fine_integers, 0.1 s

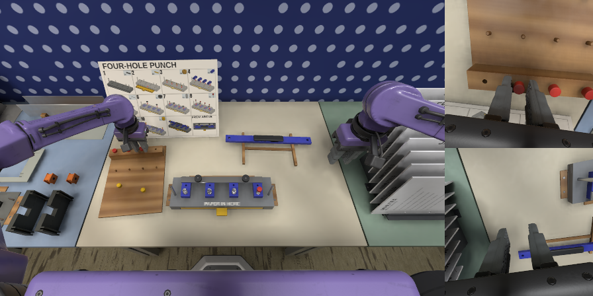R 410 -324 217, 0 0 -100, 0 100 0, 29. L 548 305 58, 0 0 -100, 0 100 0, 23. Base. Head 0 57. Camera 120 0 719, 54 0 -84, 0 -100 0
40987,-32391,21710,38,-31378,-13,2950,54810,30465,5761,-17,-31389,-33,2343,0,0,0,-17,9987

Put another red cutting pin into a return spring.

40936,-32397,21726,37,-31380,-15,3004,54831,30477,5630,-4,-31416,-31,2343,13,2,0,-11,9983
